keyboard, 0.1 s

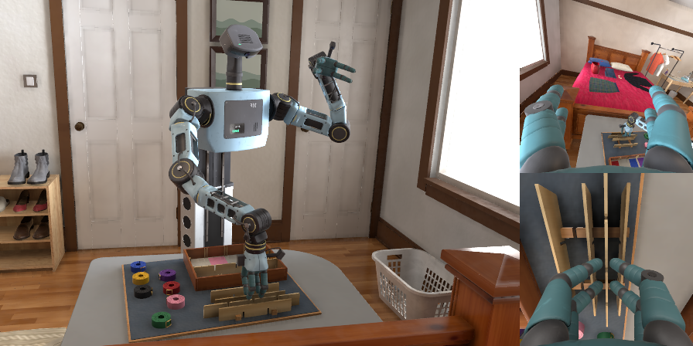R 7 667 1222, 0 100 0, 32 0 -95, 9, tips 19 -13 131, 19 12 131, -19 12 131, -19 -13 131. L 262 29 1647, 12 13 -98, -97 -21 -15, 112, tips 19 66 131, 19 -66 131, -19 -66 131, -19 66 131. Base. Camera 739, 1 24 97, 100 -4 0

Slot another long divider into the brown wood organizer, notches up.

R> f5 x1
